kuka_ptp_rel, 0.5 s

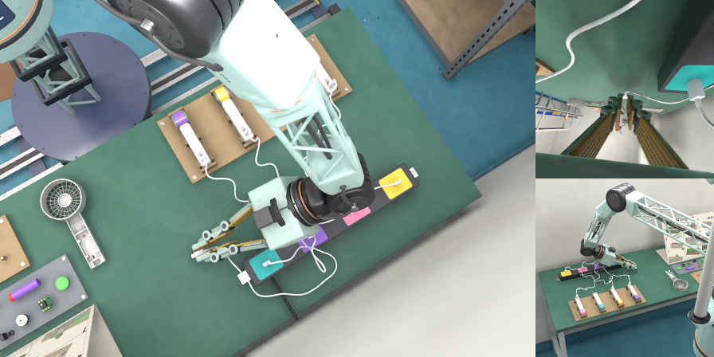R joints -30 77 76 -43 77 -21, 769 163 47, -13 -84 -53, 99 -17 2, 11. Torso joints 290. Base. Camera 870 241 1024, -17 11 -98, 52 86 1

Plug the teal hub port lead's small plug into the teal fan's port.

PTP_REL {A1 4.52, A2 -11.40, A3 6.75, A4 9.11, A5 -10.52, A6 1.78}
GRIP(0.3)
